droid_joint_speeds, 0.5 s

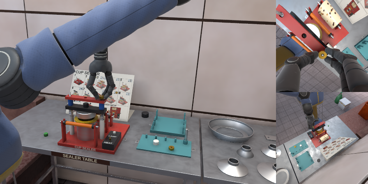R joints 136 48 -130 128 -70 20 -148, 597 -291 263, 0 -1 -100, 66 -75 1, 18, tips 0 -22 177, 15 18 178, -15 19 178. Torso joints 612. Base. Camera -452 -700 659, 93 20 -32, 22 -97 4

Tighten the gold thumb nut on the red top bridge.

[-0.04, 0.02, 0.05, -0.01, -0.03, -0.01, 1.75, 1.00, 0.000, 0.026, -0.009, 0.000, -0.019, -0.005, 0.000, -0.019, -0.005, -0.001, 0.000, 0.000, 0.000]
